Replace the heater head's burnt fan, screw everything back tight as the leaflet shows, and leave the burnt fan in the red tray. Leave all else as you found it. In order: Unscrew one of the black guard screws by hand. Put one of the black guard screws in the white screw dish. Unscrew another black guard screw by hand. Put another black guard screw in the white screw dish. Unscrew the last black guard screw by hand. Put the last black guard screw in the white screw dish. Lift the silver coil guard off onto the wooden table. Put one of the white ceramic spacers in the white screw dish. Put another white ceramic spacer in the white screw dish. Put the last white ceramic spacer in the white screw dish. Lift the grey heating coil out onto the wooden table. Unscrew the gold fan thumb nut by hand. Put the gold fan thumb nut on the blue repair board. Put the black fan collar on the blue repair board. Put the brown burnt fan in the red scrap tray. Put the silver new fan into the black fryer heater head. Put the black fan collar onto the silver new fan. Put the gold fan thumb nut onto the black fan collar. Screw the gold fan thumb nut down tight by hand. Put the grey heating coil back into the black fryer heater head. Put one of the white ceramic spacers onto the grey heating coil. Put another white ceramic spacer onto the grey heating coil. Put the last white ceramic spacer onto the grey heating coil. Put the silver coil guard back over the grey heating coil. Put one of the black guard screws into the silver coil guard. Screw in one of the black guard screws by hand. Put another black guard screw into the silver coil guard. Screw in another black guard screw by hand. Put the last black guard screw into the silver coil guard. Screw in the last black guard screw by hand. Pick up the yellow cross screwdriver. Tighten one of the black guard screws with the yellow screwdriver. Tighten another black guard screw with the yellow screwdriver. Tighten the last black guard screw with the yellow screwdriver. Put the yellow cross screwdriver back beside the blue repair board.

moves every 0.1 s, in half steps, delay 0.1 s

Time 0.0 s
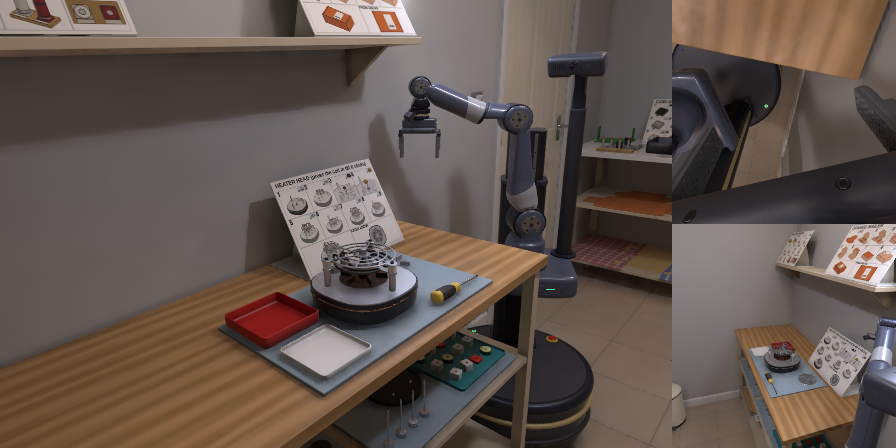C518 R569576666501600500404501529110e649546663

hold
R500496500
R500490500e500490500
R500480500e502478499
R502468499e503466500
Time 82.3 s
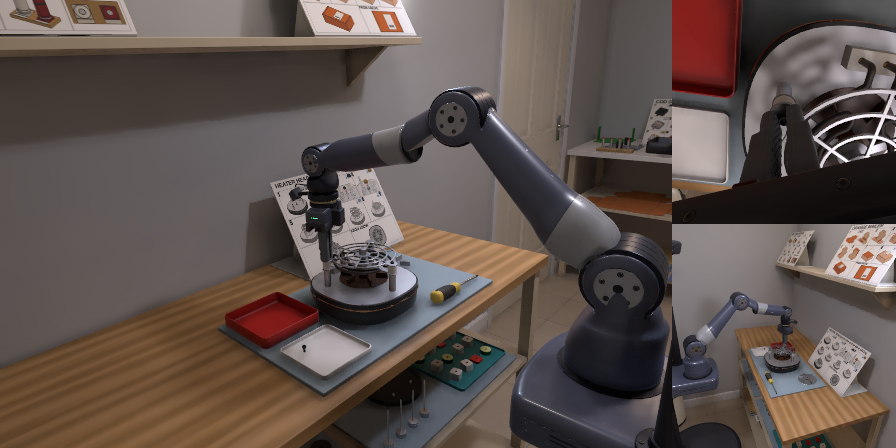C518 R490605516500600500524501597008e556520468

R502496499500384500500
R502494499500386500500
R502494499500384500500
R503494498500384500500
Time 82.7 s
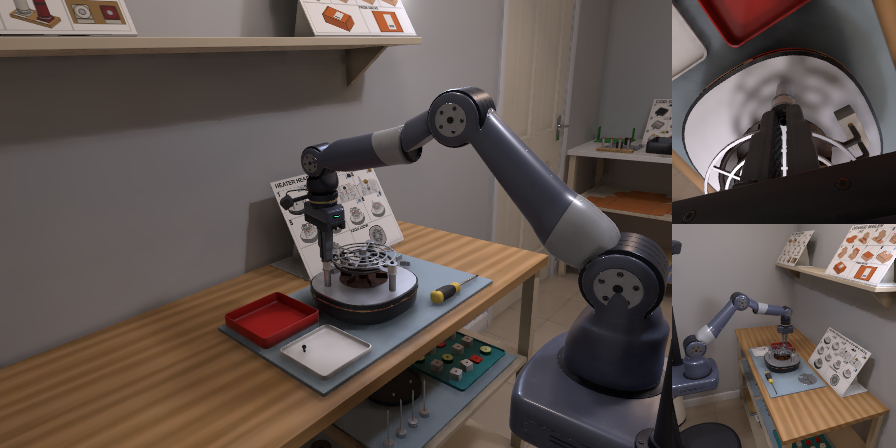C518 R490605516500600499439501579008e556521468

R503494498501384502500
R502498499502384499500
R502498499502384499500
R503498500500384500500
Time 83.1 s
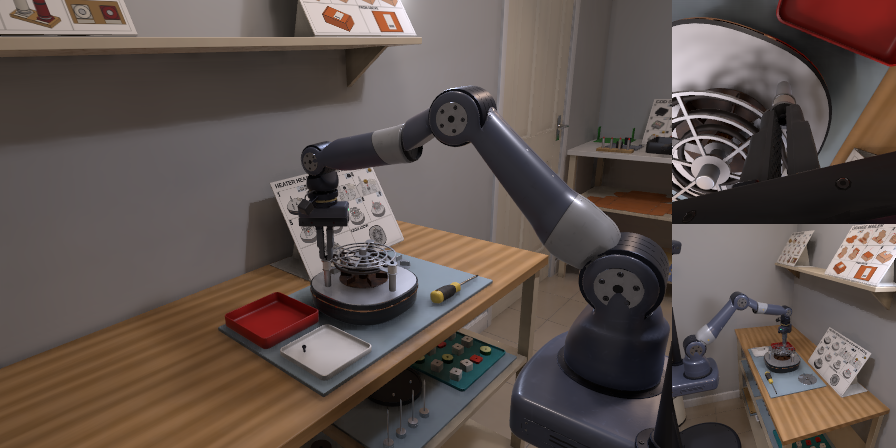C518 R490604516500600500400500503008e556520468

R504496499500392500500
R503498500500434500500
R502498499500478500500
R502498499500496500500
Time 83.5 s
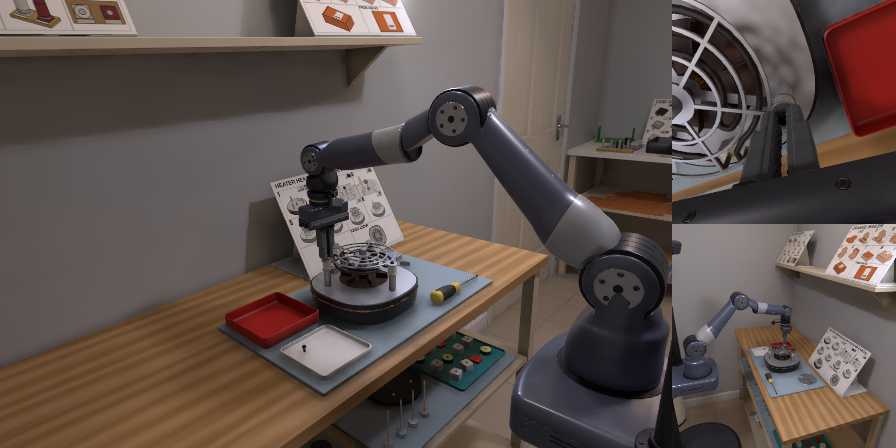C518 R490604516500600500423500436008e556520468

hold
hold
R503492500
R503484500500502500500
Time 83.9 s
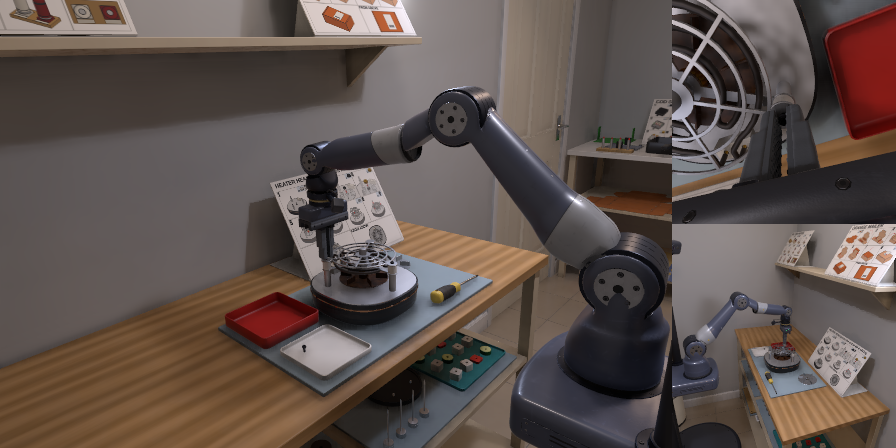C518 R490604516501600500424500435008e556520468

R502476496500506500500
R502474489500514500500
R499476476500532500500
R498482461500550500500
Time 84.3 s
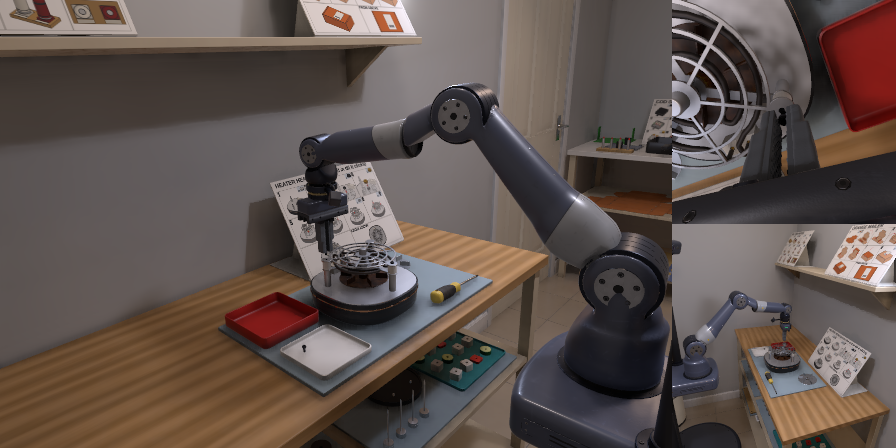C518 R490599514501600500419500441008e556519467

R496496448500572500500
R495510436498590501500
R493522430498600501500
R495530429498606501500
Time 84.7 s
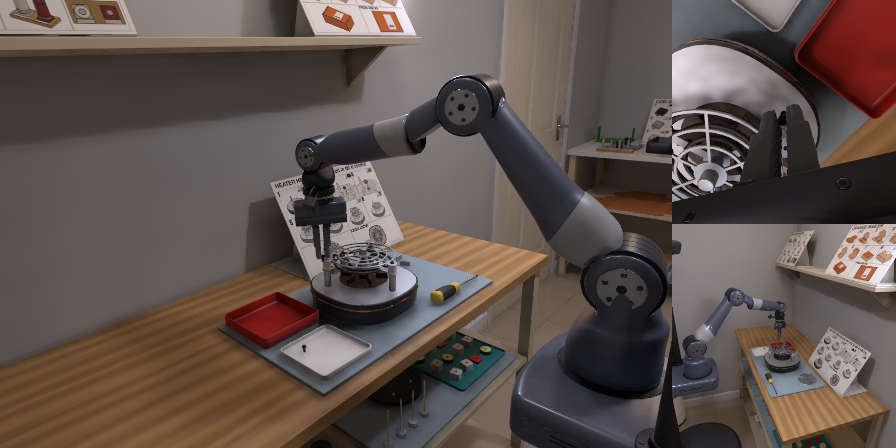C518 R489600502501600500400500496008e557515461

R493536430498608501500
R494540432500608500500
R494542432500610500500
R494542435498608501500
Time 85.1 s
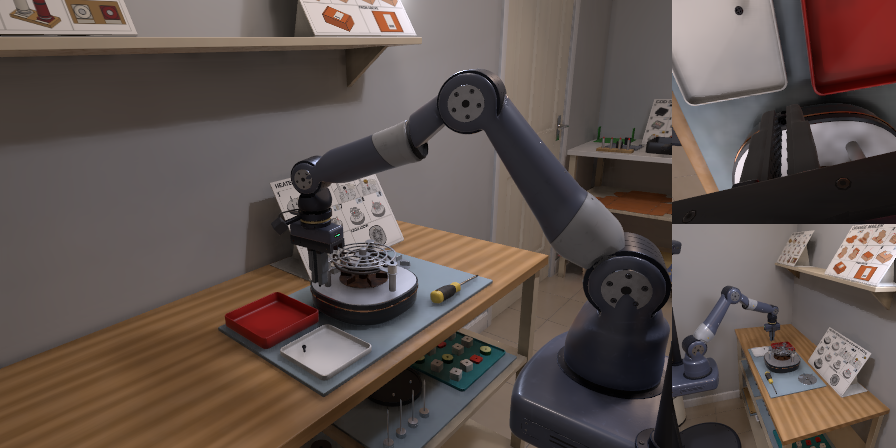C518 R487608487501600500429501570008e556513455

R494544435498610501500
R494544435498608501500
R495544436498606501500
R495544444498602501500
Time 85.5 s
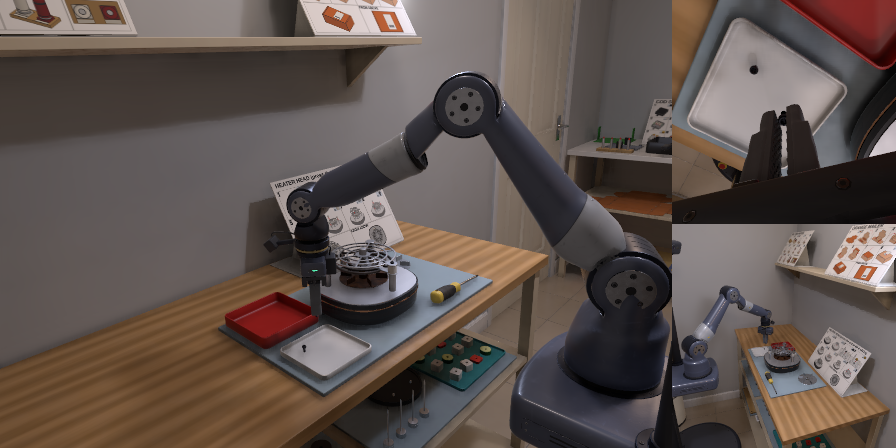C518 R485618472500600500504500600008e553514449

R495540454500590500500
R498534464500576500500
R500524477498554501500
R502516489498534501500
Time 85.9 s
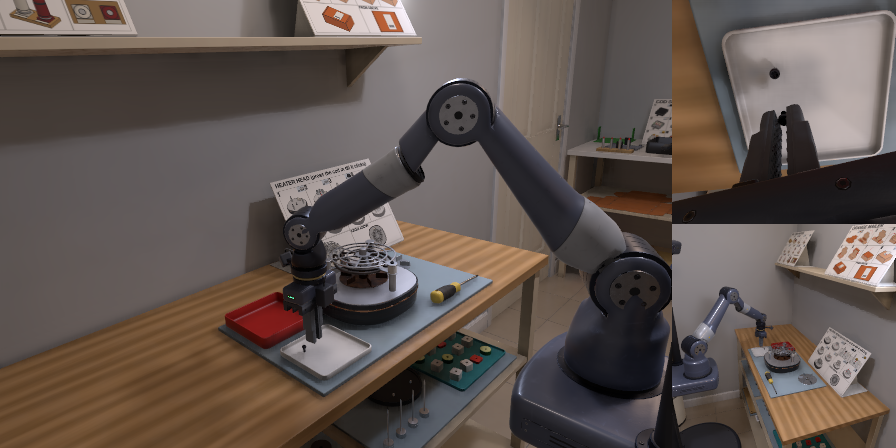C518 R484627463501600500562500578008e549516445

R501508494500518500500
hold
hold
hold
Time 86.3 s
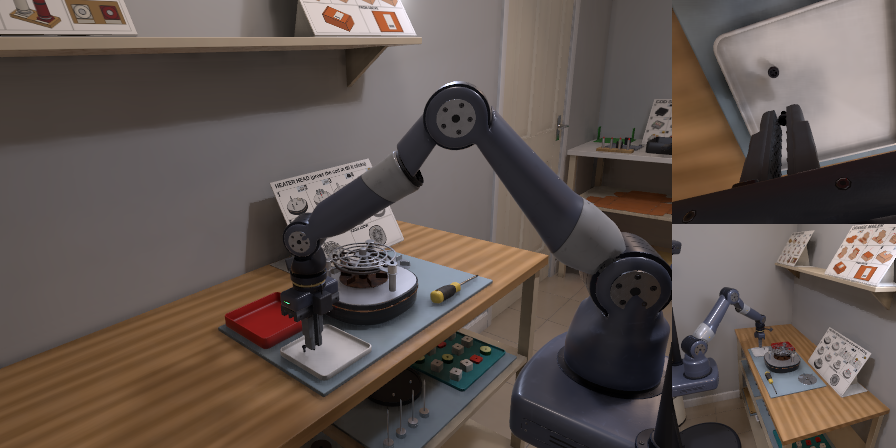C518 R484629462501600500571500571008e548517445

hold
hold
R504496502
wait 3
R503500500
R503504500
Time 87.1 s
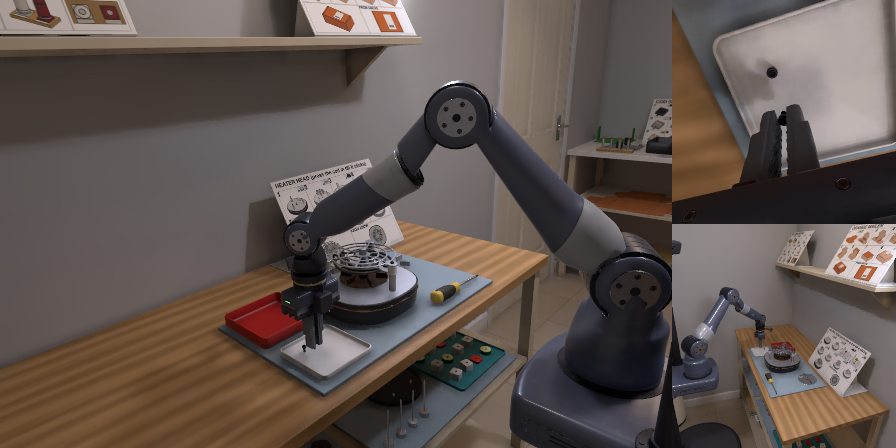C518 R484629462501600500571500571008e548517445

R503508500
R501508502
R502510499
R502510499
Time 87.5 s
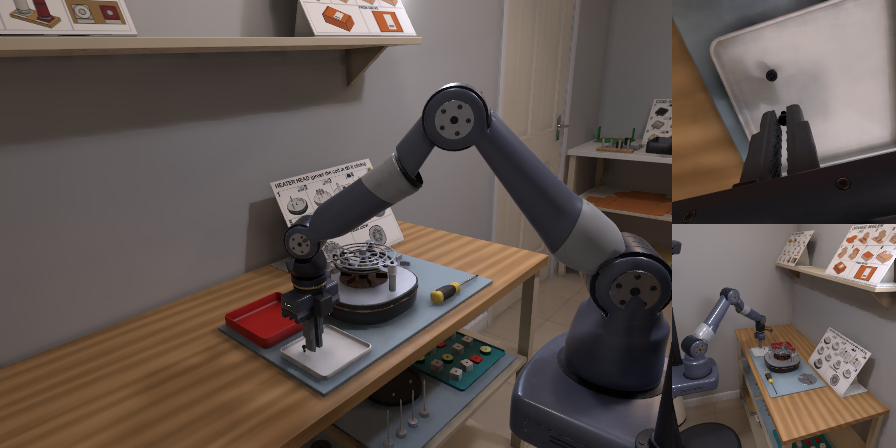C518 R484631462500600500571500571008e547518445

R503510500
R503508500
R503508500
R503506500
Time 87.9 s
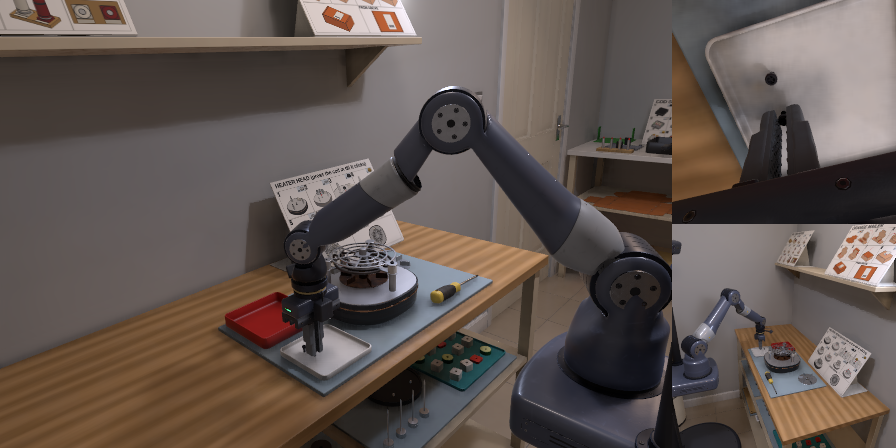C518 R484633462501600500571500571008e546519445

R503506500
R503504500
R503498500
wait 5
R503498500501500502510
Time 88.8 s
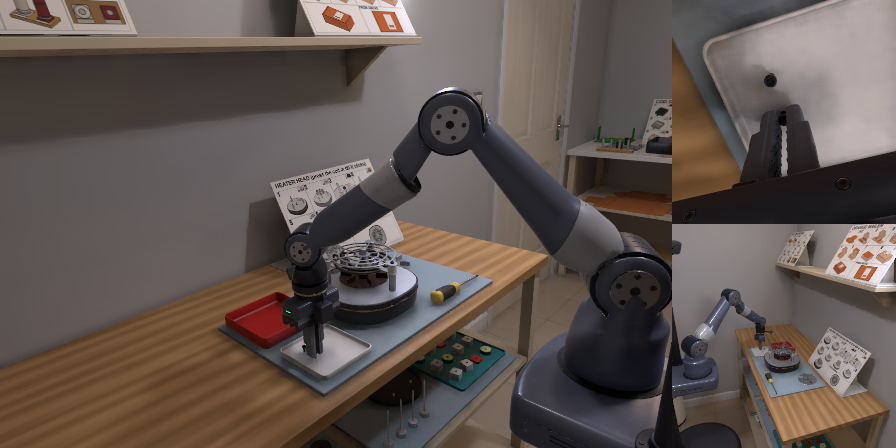C518 R484634462501600500571500571008e546519445

hold
hold
hold
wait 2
R502492499
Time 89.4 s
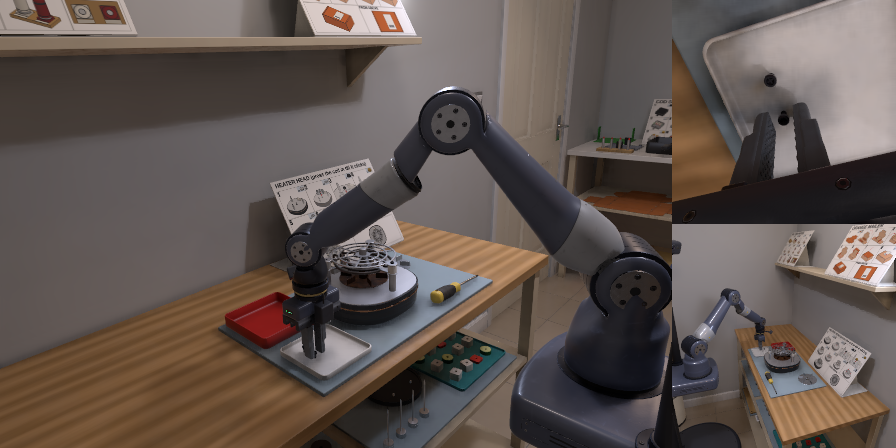C518 R484634462500600500571500571018e546519445

R503484500
R504472502498502501500
R506464505498508501500
R514454512500524500500
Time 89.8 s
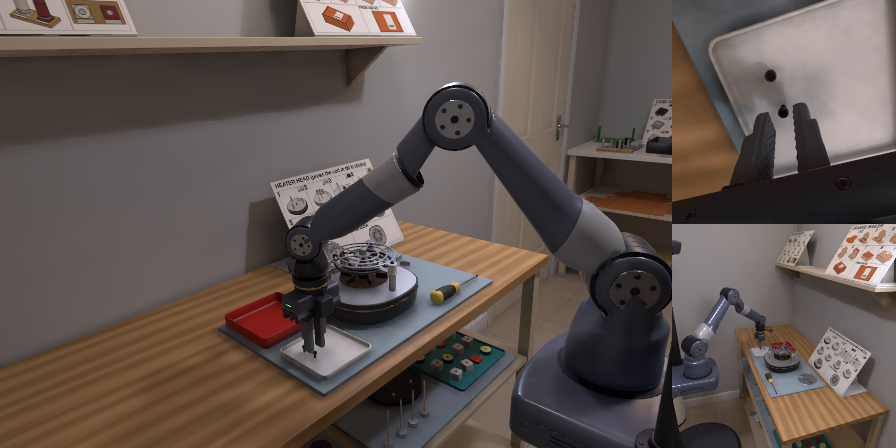C518 R484630462500600500572500570018e547517445

R523448520500542500500
R534446532500562500500
R543450540499578498500
R549450546498592501500
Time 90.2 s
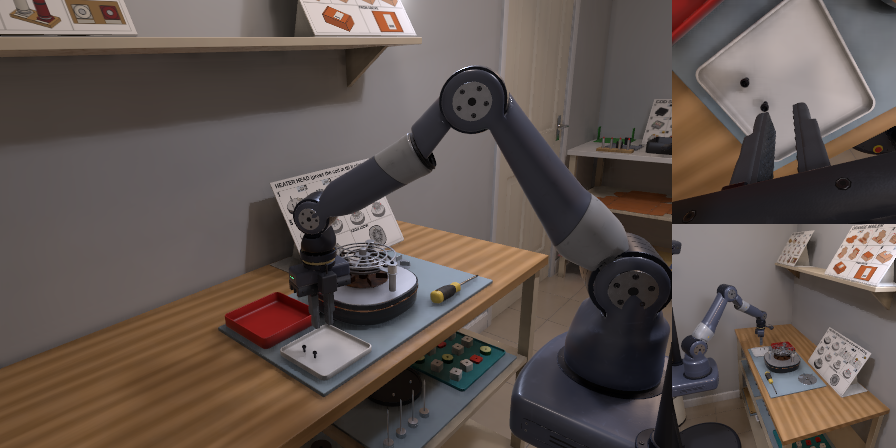C518 R489619468500600500592500538018e554511446

R554452549498602501500
R555450554500606500500
R555452554500604500500
R555454554500604500500
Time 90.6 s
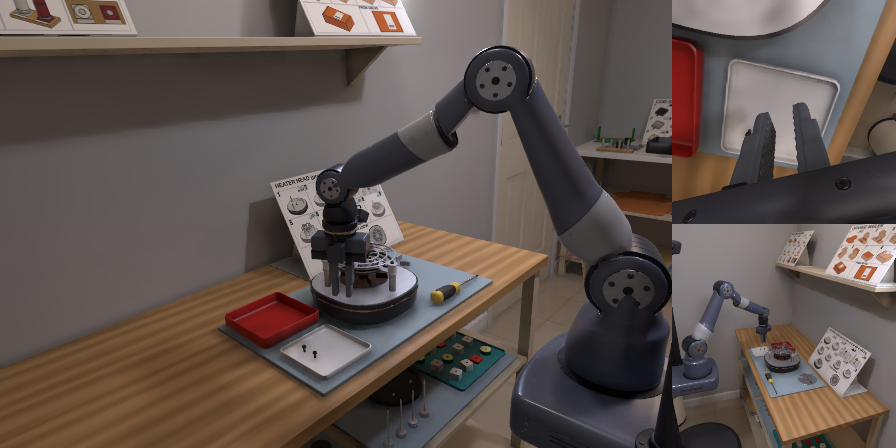C518 R501608479500600500593500463018e565505448

R557460552500604500500
R558466554500606500500
R559472556500604500500
R560476557500602500500
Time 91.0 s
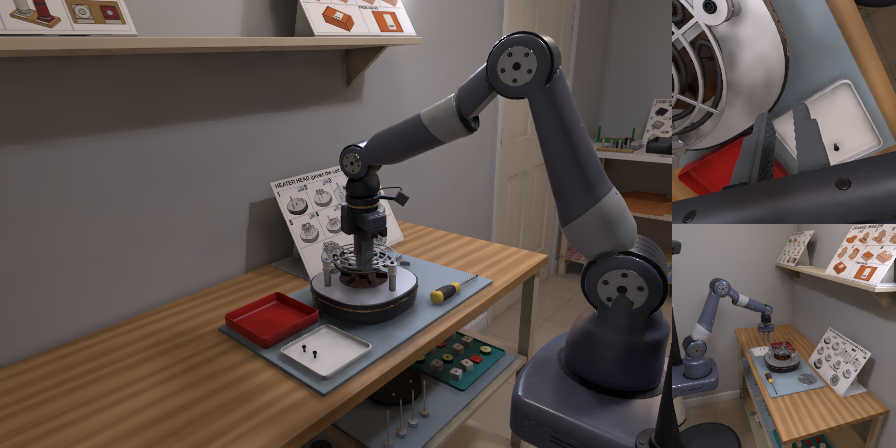C518 R513600491500600500538500408018e574500450

R560480557500602500500
R553484550500588500500
R544486542500572500500
R532490529500552500500
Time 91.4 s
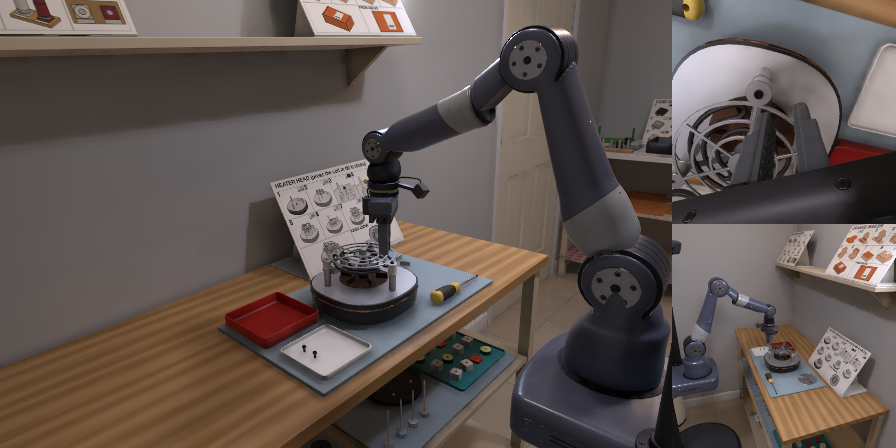C518 R524596503500600500469500405018e581498453

R520494517500532500500
R509498508502516499500
hold
hold
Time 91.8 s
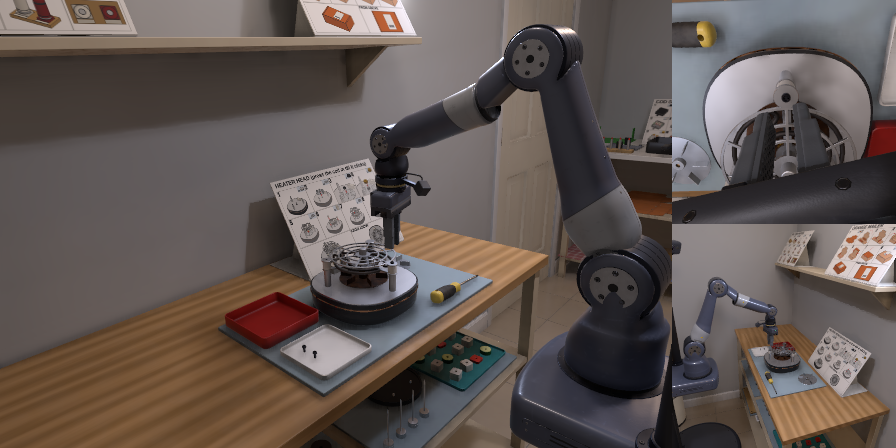C518 R528595506500600500449501414018e583498454

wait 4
R502500499
hold
hold
hold
R502504499
R502512499
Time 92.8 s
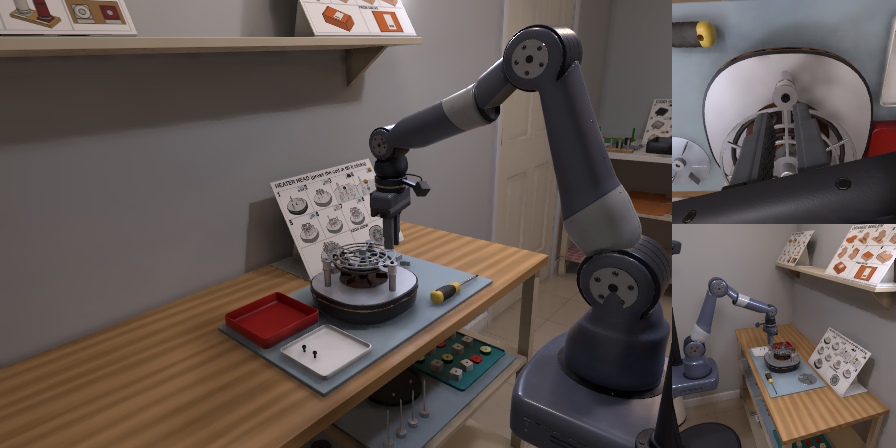C518 R528595506501600501449501414018e583498454

R502522496
R502528496
R503528498
R502526499
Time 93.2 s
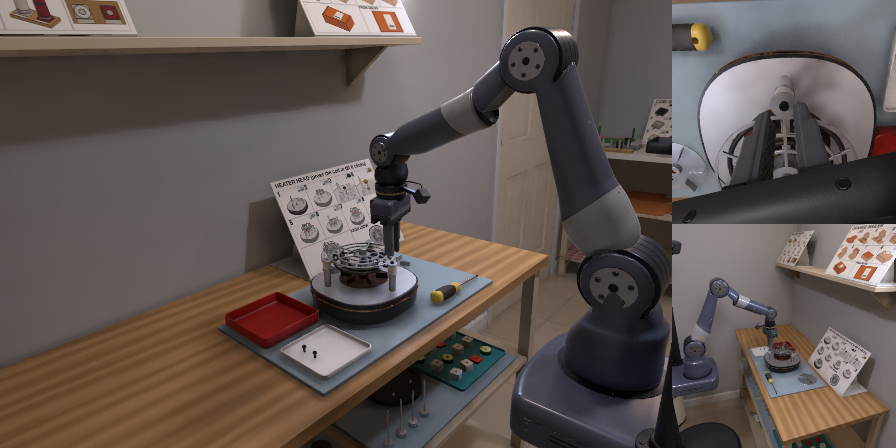C518 R528600505501600501449501414018e581499455

R500520500
R502514499
R503506500
hold
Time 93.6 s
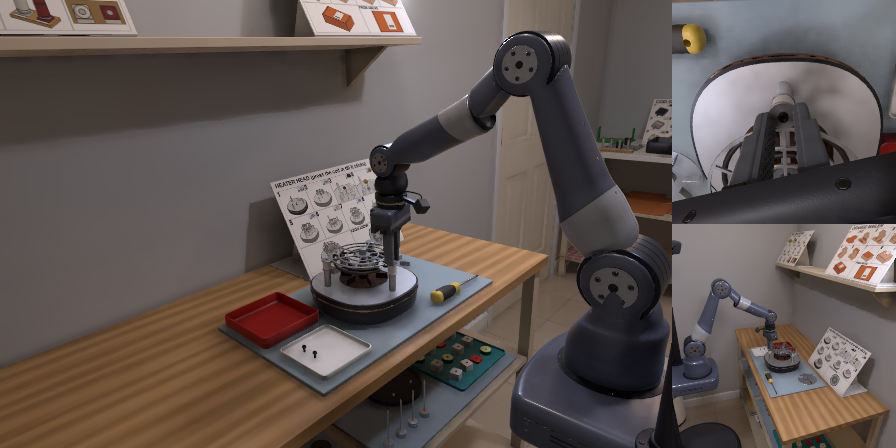C518 R528605505501600501449501414018e580500456

hold
R502498499500500500482
hold
hold
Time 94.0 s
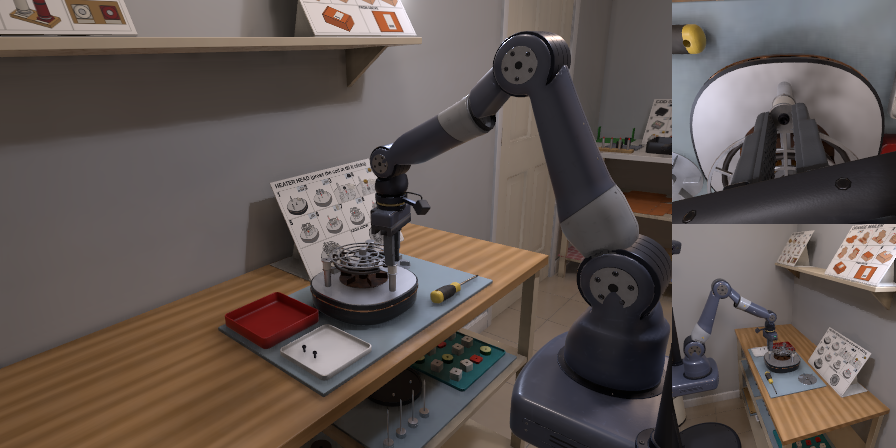C518 R528605505501600501449501414012e580500457

hold
hold
hold
R502500499500450500500
R502500499500400500500
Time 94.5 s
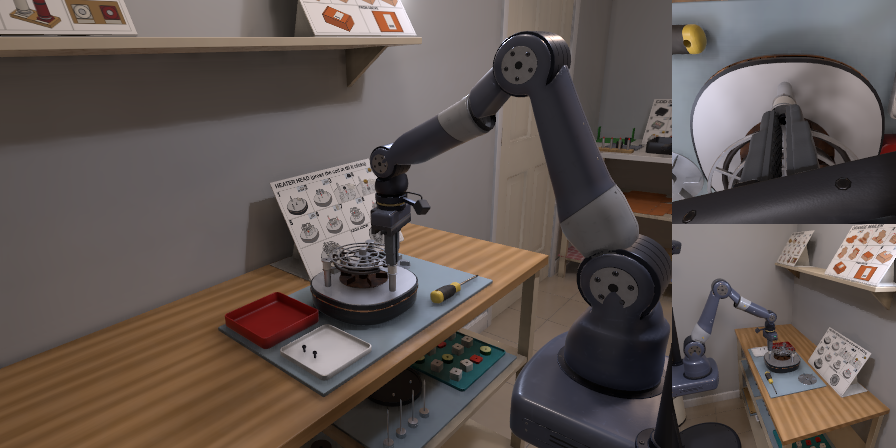C518 R528605505501600501453501412007e580500457

R502500499500382500500
R502500499500380500500
R502500499500382500500
R500500497500382497500
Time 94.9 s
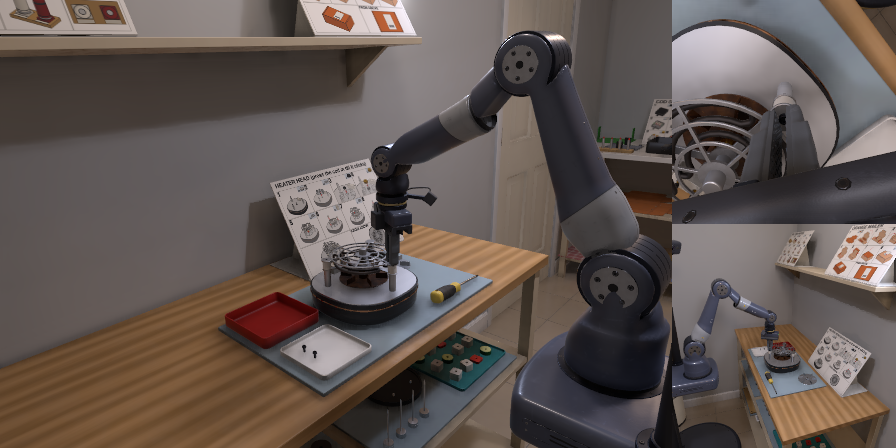C518 R528605506500600501539501408007e580500457

R500500497500382497500
R500500497500382500500
R500500497500382500500
R500500497499382498500
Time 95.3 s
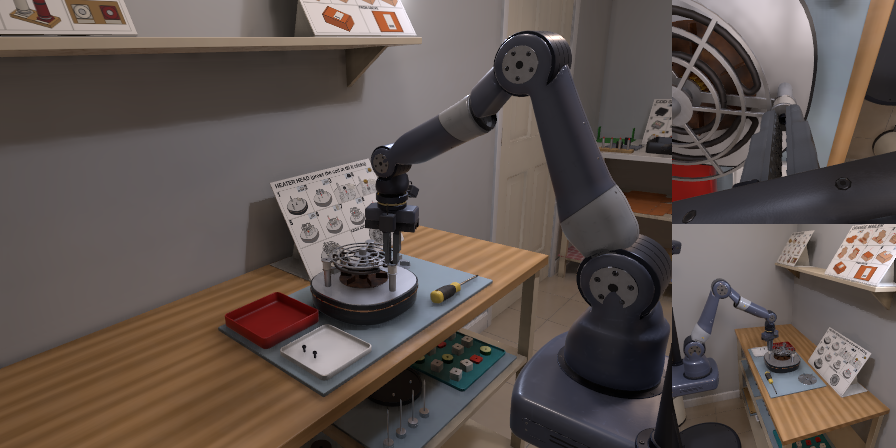C518 R528605506499600501596501472007e580500457

R502500496499380498500
R502500496500382500500
R502500496500380500500
R503500498500382497500
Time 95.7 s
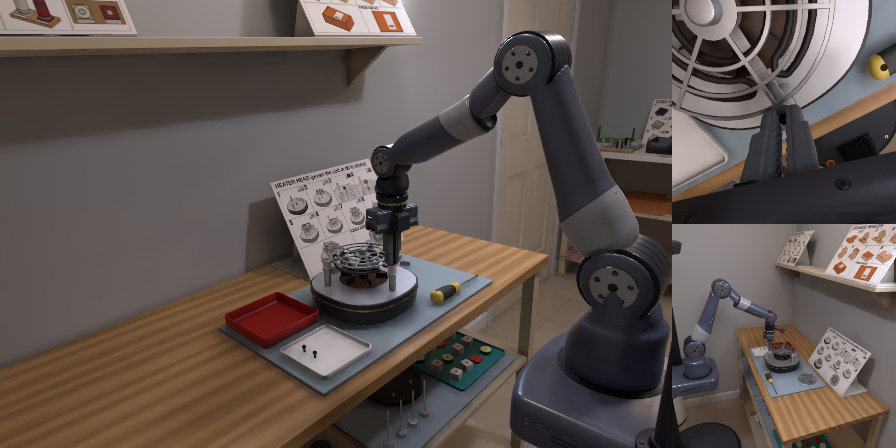C518 R528605506499600500581501559007e580500457

R503500498500382497500
R503500498500382497500
R503500498500382500500
R503500498500380500500
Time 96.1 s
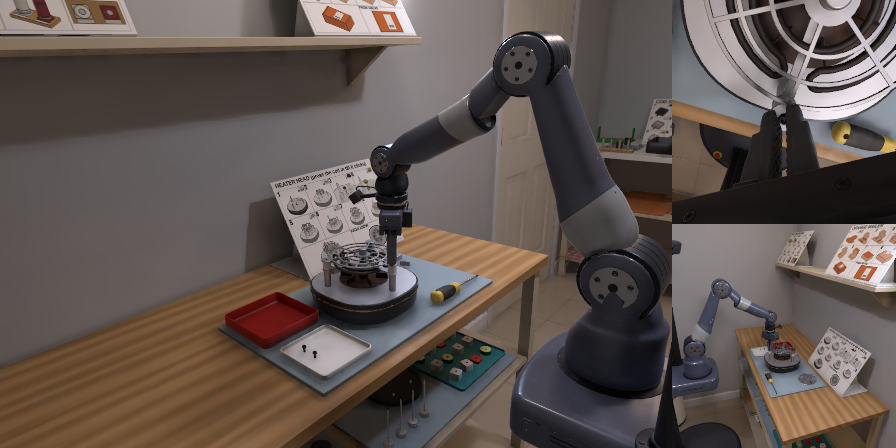C518 R528605505500600500504500600007e580500457

R503500498500382497500
R503500498500382497500
R503500498502382499500
R503500498500382500500
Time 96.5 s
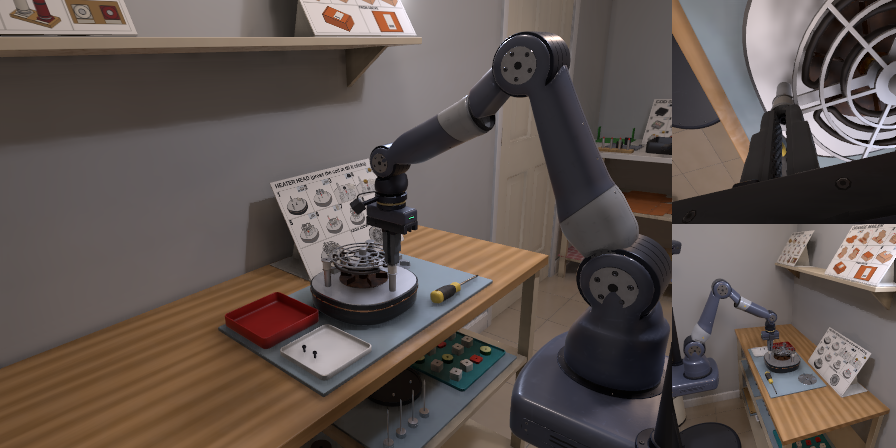C518 R528605505500600500425501566007e580500457

R502500499500382500500
R502500499502382499500
R502500499502382499500
R502500499502390499500
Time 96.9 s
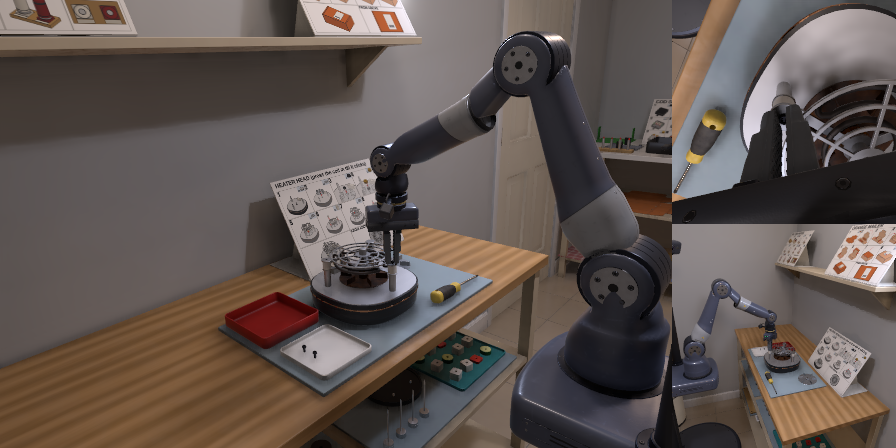C518 R528605505500600500402500482007e580500457

R502500499500432500500
hold
R502500499499496498500
hold
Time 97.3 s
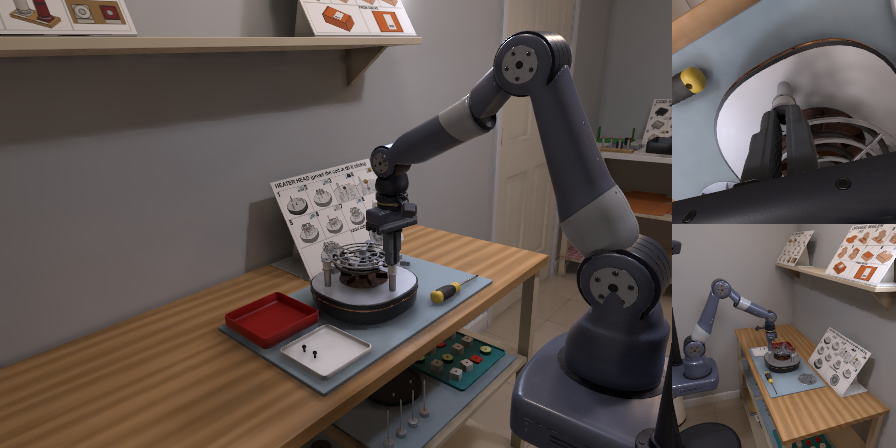C518 R528605505500600500417500444007e580500457

R502500499500500500500
hold
R502500499500500500510
R502500499500500500508
hold
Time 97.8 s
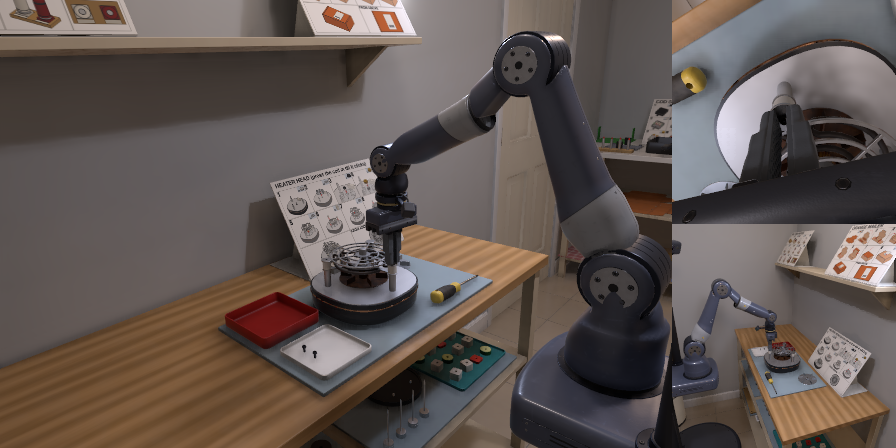C518 R528605505501600500418501443012e580500457

hold
R503500500500508500500
R503500500500550500500
R500498500498596501500
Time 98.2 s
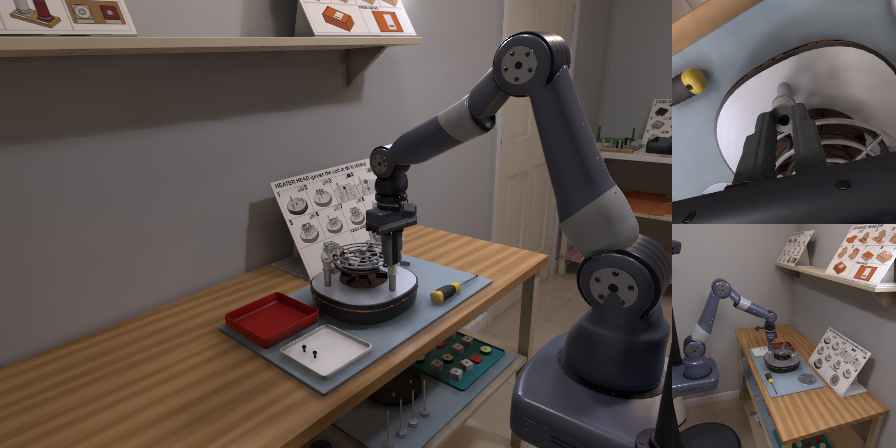C518 R528605505501600500416501445015e580500457

R500498500500614503500
R502500499501618502500
R502498499500620500500
R502498499498618501500
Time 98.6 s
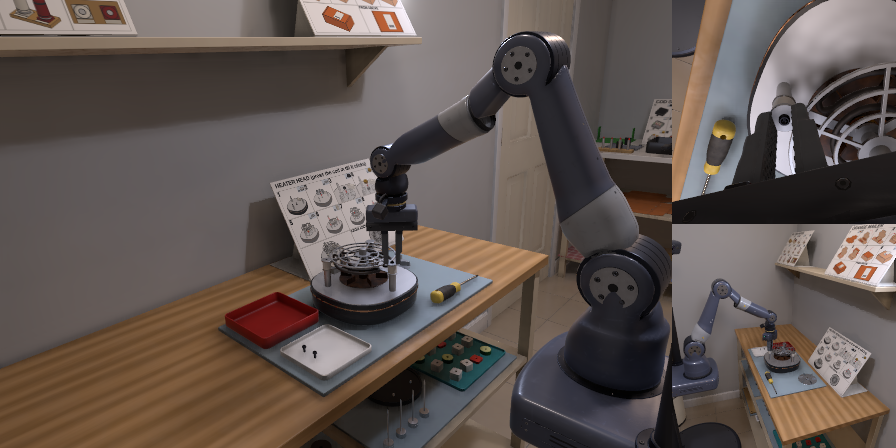C518 R528605505500600500402500521015e580500457

R503500500498618501500
R503500500498618501500
R502498499500618500500
R502498499500618500500
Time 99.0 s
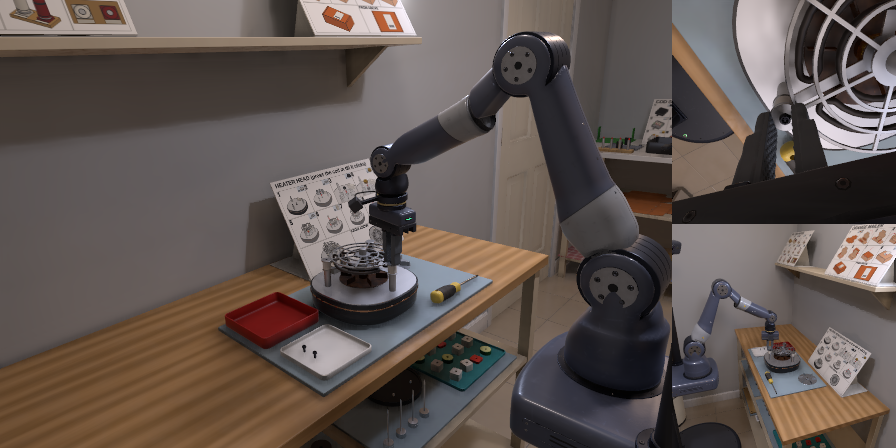C518 R528605505500600499456501590015e580500457

R502498499498616501500
R501500502500616503500
R501500502501620502500
R502498499500618500500
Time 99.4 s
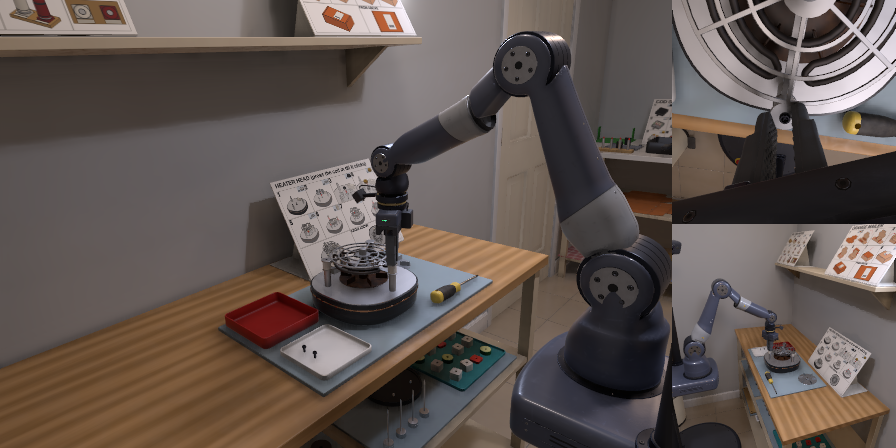C518 R528605505500600500543501590015e580500457

R502498499498616501500
R502498499498616501500
R503500500498618501500
R500500500501618502500
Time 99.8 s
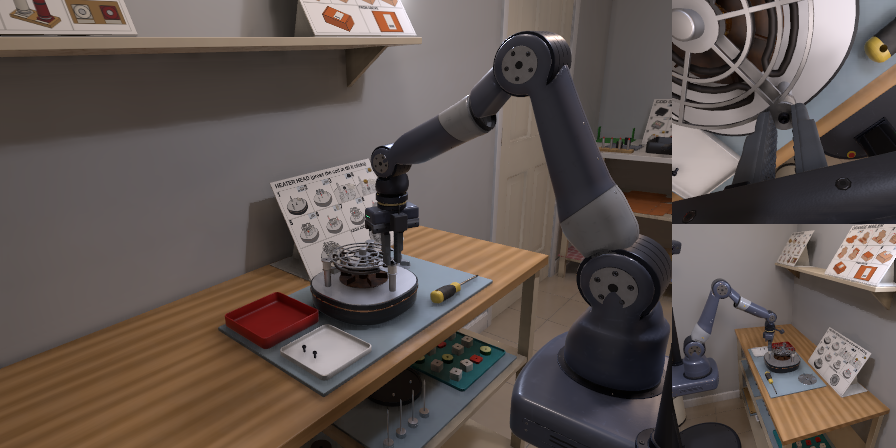C518 R528605505500600500597500523015e580500457

R502498499501618502500
R502498499498618501500
R503498500498618501500
R501500502500618500500
